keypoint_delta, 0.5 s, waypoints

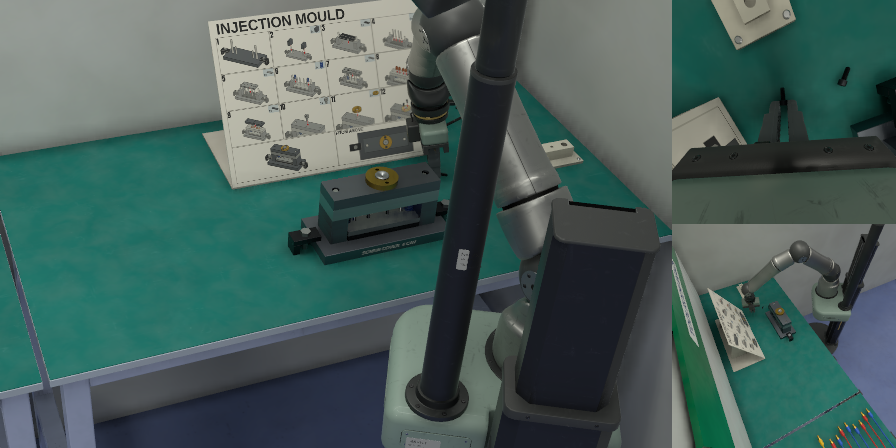R 262 1157 1694, 17 98 1, 7 0 -100, 9. Base. Camera 1173, 4 61 79, 100 -7 0

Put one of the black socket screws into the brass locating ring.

R508418484441504483447504501 B500500500
